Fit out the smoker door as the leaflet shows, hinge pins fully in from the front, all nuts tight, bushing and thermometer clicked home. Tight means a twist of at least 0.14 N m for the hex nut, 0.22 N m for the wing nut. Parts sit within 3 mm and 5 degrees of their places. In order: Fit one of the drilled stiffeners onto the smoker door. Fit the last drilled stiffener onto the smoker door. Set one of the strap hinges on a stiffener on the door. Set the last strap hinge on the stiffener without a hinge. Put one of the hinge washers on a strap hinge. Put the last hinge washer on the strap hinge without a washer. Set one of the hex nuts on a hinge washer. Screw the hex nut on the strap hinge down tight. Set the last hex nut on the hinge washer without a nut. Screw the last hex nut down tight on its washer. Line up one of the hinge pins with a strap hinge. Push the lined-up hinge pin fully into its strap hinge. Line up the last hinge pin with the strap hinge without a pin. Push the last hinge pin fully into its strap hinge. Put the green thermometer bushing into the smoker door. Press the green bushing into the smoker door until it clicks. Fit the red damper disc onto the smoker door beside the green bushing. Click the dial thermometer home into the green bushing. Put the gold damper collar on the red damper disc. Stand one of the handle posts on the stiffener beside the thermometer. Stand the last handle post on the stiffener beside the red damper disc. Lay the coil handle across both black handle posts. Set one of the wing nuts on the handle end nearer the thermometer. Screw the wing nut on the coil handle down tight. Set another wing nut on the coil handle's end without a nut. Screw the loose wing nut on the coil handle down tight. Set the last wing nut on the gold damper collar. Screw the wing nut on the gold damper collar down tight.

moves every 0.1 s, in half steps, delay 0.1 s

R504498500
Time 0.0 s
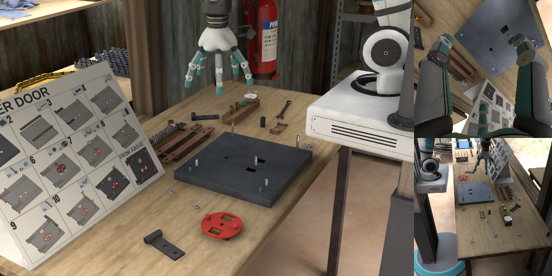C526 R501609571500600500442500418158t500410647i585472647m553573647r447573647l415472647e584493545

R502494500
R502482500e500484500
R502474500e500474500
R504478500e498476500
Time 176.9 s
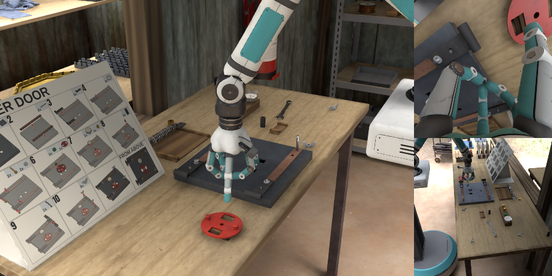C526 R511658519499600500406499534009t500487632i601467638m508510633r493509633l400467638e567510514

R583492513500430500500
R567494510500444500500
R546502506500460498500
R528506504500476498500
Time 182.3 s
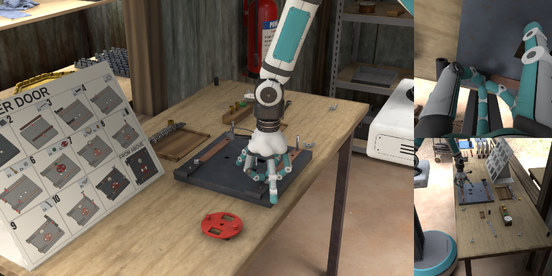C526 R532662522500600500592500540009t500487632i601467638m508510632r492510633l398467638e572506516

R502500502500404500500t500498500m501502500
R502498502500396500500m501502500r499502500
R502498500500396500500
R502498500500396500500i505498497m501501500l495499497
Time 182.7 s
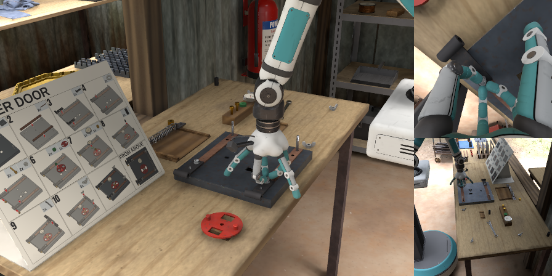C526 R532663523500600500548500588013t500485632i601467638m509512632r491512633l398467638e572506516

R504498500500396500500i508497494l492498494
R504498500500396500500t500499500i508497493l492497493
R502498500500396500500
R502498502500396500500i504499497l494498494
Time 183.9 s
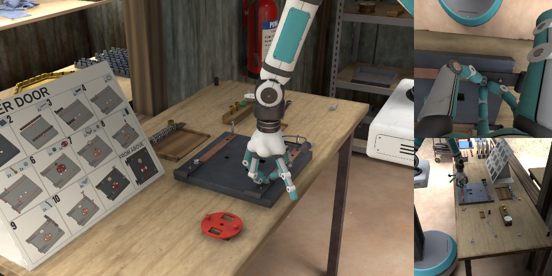C526 R532663522500600500403500477015t500484632i613463629m509512632r491512633l390465632e572506516

R502498500500498500500
hold
hold
R504498502500502500500t500502500m498498500r502498500
R504498502500508500500t500505500m497496500r503496500
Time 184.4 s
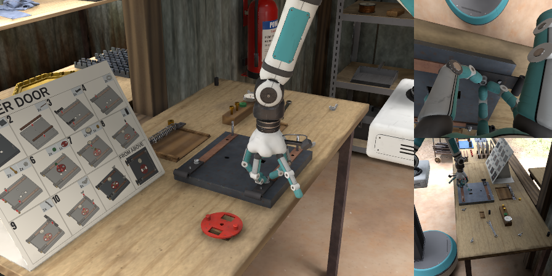C526 R532663522500600500405500470015t500484632i613463629m509512632r491512633l391465632e572506516

R502498500500528500500r503496500
R502498500500548500500t500505500m497496500r503496500
R502500500500574500500t500500499m499500499r501499499
R502500500500594502500t500502498i497501503m498499498r501498498l498499498
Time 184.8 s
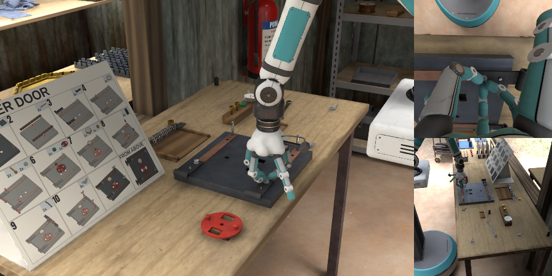C526 R532662522500600500400500496008t500487633i613463629m508510633r493510634l391465632e572506516

R502502500500604502500i495502504l500499500
R502500500500604500500i494502505l501500501
R502500500500604500500i494502505m499499499l501500501
R502500500500604500500
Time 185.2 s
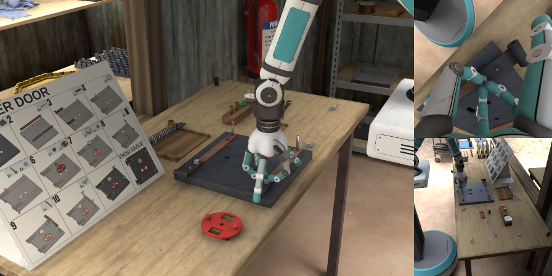C526 R532663522500600500426500567008t500487632i608465633m507510632r493510633l391464633e572506516

R502500500500604502500i496501503l502501501
R502500502500604502500i496501503
R502500502500604502500
R502500502500604500500l504502503
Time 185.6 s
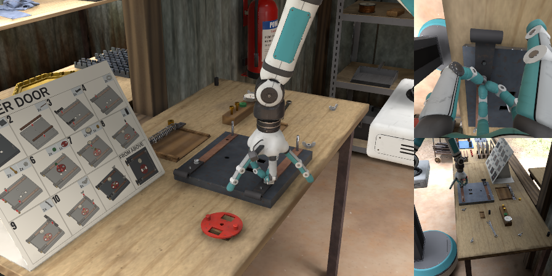C526 R532663522500600500494500600008t500487632i603466637m507509632r493510633l394465635e572506516

R502500502498604500500
R502500500500604502500
R502500500500606502500
R502500502500606500500
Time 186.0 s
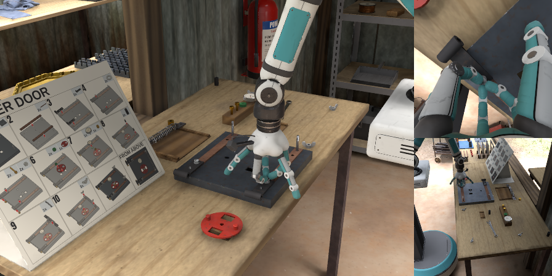C526 R532663522500600500566500575009t500487632i602467638m507509632r493510633l397467637e572506516

R502500502500588500500
R502500502500548500500
hold
hold
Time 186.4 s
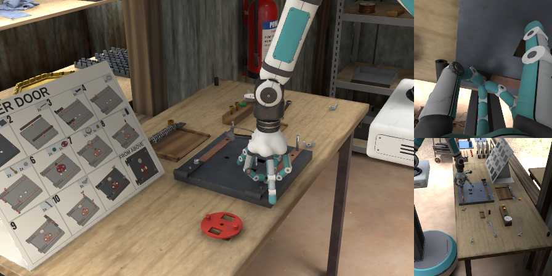C526 R532663522500600500595500532009t500487632i602467638m507509632r492510633l398467638e572506516

R502498500500500500500
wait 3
Rr502498498
R502500502500496502500t500501500r501499499
R502500502500492502500t500499500m501500500r500500501
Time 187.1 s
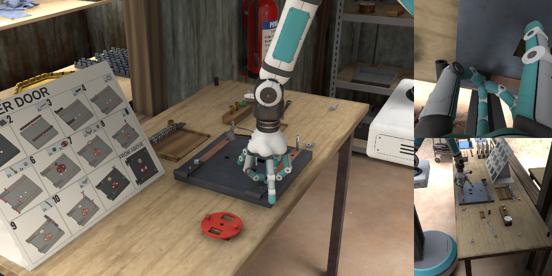C526 R532663522500600500595500532009t500487632i602467638m507509632r492510633l398467638e572506516

R502500502500474500500r500501500
R502500500500452500500m501501500r500501500
R502500500500426500500t500498500m501502500r499501500
R502498500500406500500t500498500m501503500r499502500
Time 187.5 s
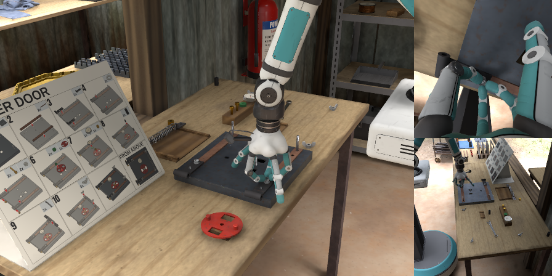C526 R532663522500600500583500556010t500486632i602467638m508510632r492511633l398467638e572506516

R502498500500396500500r498502500
R504498500500396500500r499502500
R504498500500396500500i503499498l497499498
R502498502500396500500i507498495l493498495
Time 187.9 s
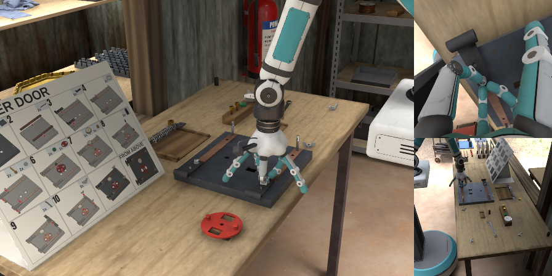C526 R532663522500600500520500598015t500485632i602467638m509512632r490513633l398467638e572506516

R502498502500396500500i508497494r500500499l492497494
R502500500500396500500i507498494l493497494
R504498500500396500500l496498496
R504498500500396500500i502499498
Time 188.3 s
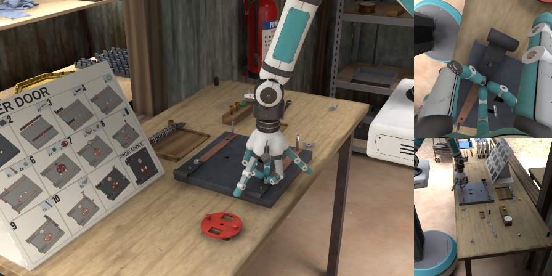C526 R532663522500600500445500584015t500485632i610464632m509512632r490513633l389464631e572506516

R502498500500396500500i504499496l498499498
R502498500500396500500i504499496l496499497
R502498500500396500500
R502498502500396500500i503499497l499500499
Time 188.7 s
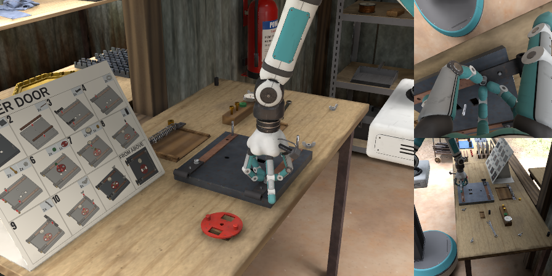C526 R532663522500600500402500521015t500485632i611464631m509512632r490513632l388464630e572506516

R502500502500412500500
R504500500500452500500
hold
R502498500502498500500i502499498
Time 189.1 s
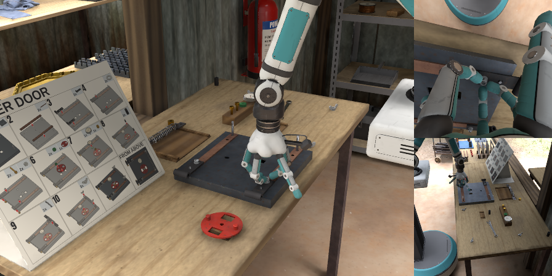C526 R532663523500600500404500471015t500485632i612464630m509512632r490513632l387464629e572507516

hold
hold
Ri500500499
Rt500503500i499500500m499498500r502498500
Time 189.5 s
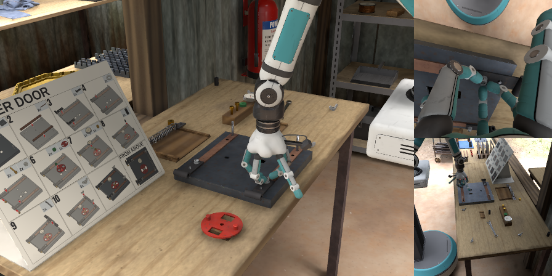C526 R532663523500600501405500470015t500485632i613463629m509512632r490513632l388464629e572507516

R504498500498502500500t500505500m497497500r503496500
R504498500498512500500i501500500
R502498500500534502500t500499500m497496500r503496500
R502498500500558502500t500501499i500500501m499499499r501499499
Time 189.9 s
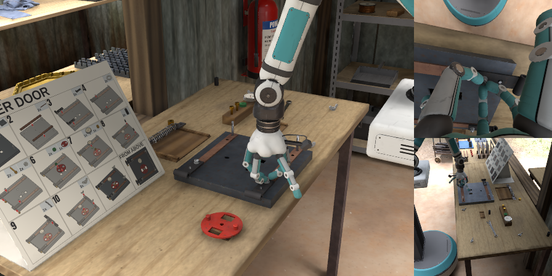C526 R532663523500600500403500477009t500488633i613463629m508511633r492510633l388464629e572507516

R502500500500580500500t500503498i495502504m499499498r501499498l504501503
R504500502500596500500l505502505
R502500502500604500500t500502499i496501504l506502505
R502500502500604500500i499500501l506502505
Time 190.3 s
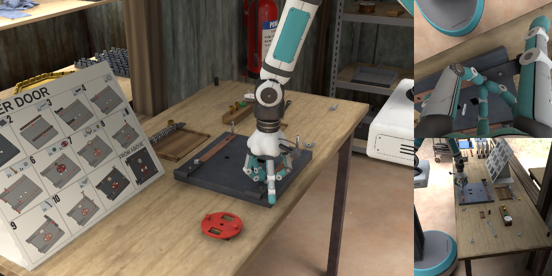C526 R532663522500600500408500539009t500488632i607466635m508510632r493510632l391465632e572506516

R502500500500604502500m498499499l503501502
R502500500500604502500l503501502
R502500502500604500500l503501502
R502500502500604500500
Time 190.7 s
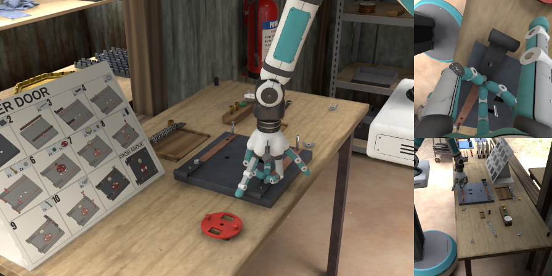C526 R532663522500600500462500593009t500488632i607465634m508510632r493510632l396466636e572506516

R502500502500604502500
R502500502500604502500
R502500502500606500500l501500501
R500500502500606500500
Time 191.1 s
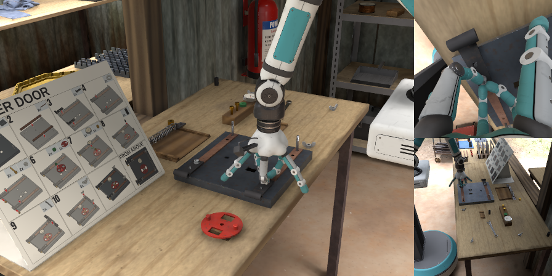C526 R532663522500600500539500592009t500488632i607465634m508510632r493510632l398467638e572506516

R502500502500604502500
R502500502500602502500
R502500502500576500500
R502500502500536500500
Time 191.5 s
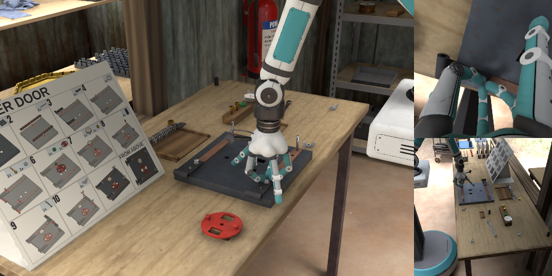C526 R532663522500600500591500541009t500488632i607465634m507510632r492510632l398467638e572506516

hold
hold
R502500500500496500500
R502500500500492500500t500501500m500499500r500499500
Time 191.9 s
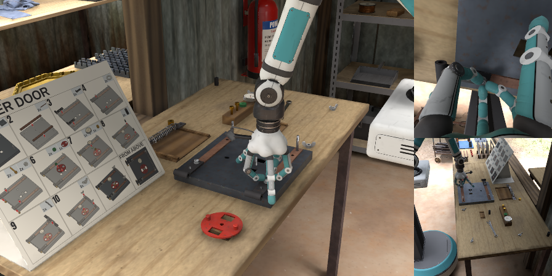C526 R532663523500600500595500532009t500488632i607465634m507510632r492511632l398467638e572506516

R502500500500472500500t500499500m500501500r499500500
R502500500500450500500m501501500r500501500
R502500500500424500500t500498500r499502500
R502498502500404500500t500498500m501502500
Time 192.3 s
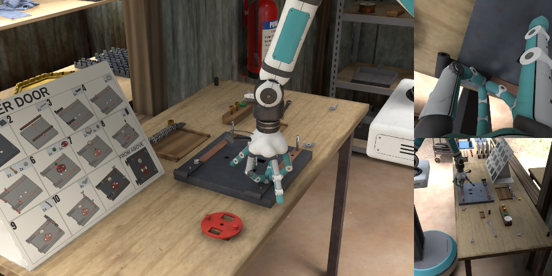C526 R532663522500600500583500556010t500487632i607465634m508511632r492511632l398467638e572507516

R504498502500396500500t500498500r499502500
R504498500500396500500t500498500i502499498m501501500l496499497
R502498500500396500500i504499497m501501500l493498494
R502498500500396500500i504499496l492497494
